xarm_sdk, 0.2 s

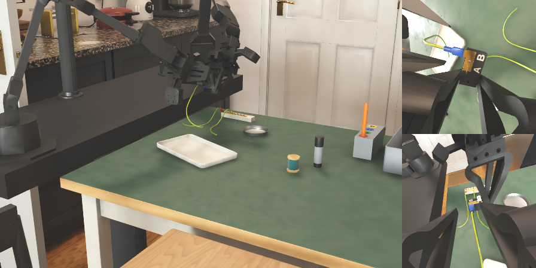R 326 24 159, -1 83 -56, 100 2 1, 35. L 364 61 133, 5 -50 -86, 0 86 -51, 24. Camera 1154 -1322 540, -50 81 -33, 85 52 -1
right.set_servo_cartesian([326.4, 23.8, 158.5, 179.1, -55.8, 91.7])
right.set_gripper_position(455)
left.set_servo_cartesian([363.9, 60.9, 132.9, -149.6, 2.5, -178.5])
left.set_gripper_position(308)

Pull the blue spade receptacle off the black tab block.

right.set_servo_cartesian([327.5, 26.0, 155.4, 178.8, -55.6, 91.8])
right.set_gripper_position(339)
left.set_servo_cartesian([364.1, 60.8, 132.9, -149.7, 2.5, -178.5])
left.set_gripper_position(180)
